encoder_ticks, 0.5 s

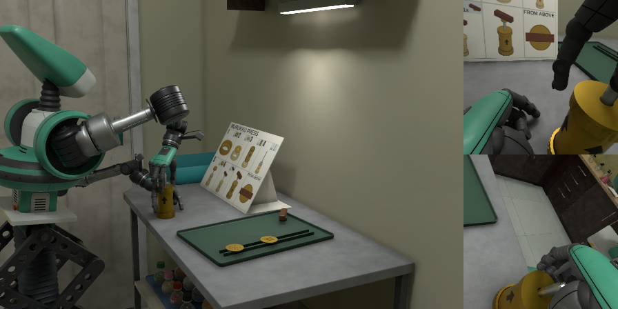R joints 123 24 -121 97 -48 100 30, 389 -114 958, 0 2 -100, -86 -52 -1, 72, tips 15 4 124, 24 90 125, 6 92 125, -10 41 65, -21 39 59. L joints 26 29 -46 119 37 -52 59, 413 -82 866, -17 -71 -69, -97 22 1, 53, tips 15 0 124, 14 -93 126, 6 -43 74, -10 -40 66, -22 -39 59. Torso joints 238. Base. Camera -368 -1594 1424, 56 80 -21, 82 -57 0
3449,2317,674,3153,1497,3188,2384,72,15,4,124,24,90,125,6,92,125,-10,41,65,-21,39,59,2348,2377,1525,3404,2468,1457,2721,53,15,0,124,14,-93,126,6,-43,74,-10,-40,66,-22,-39,59,238,0,0,2048

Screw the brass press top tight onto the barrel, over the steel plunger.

3449,2315,676,3159,1499,3184,2391,71,16,4,124,24,89,125,7,90,125,-10,41,66,-21,39,60,2332,2374,1524,3424,2440,1454,2738,54,15,0,124,15,-93,126,6,-43,74,-10,-41,65,-21,-39,59,238,0,0,2048
